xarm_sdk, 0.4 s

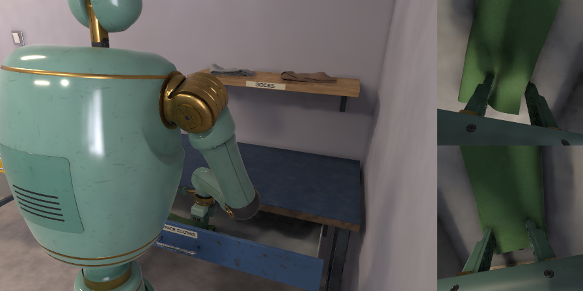R 378 -101 661, 0 6 -100, 100 0 0, 45. L 375 74 660, 0 -5 -100, -100 -1 1, 46. Base. Camera -543 -535 1390, 86 35 -36, 38 -92 2
right.set_servo_cartesian([377.9, -101.0, 661.3, -179.9, -3.2, 90.3])
right.set_gripper_position(346)
left.set_servo_cartesian([374.5, 73.6, 660.1, 179.7, -2.6, -89.6])
left.set_gripper_position(352)
base.move(0.0, 0.0, 0.0)

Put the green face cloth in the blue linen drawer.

right.set_servo_cartesian([376.4, -102.0, 664.3, -179.9, -3.1, 90.3])
right.set_gripper_position(350)
left.set_servo_cartesian([373.4, 73.9, 663.7, 179.7, -2.7, -89.5])
left.set_gripper_position(353)
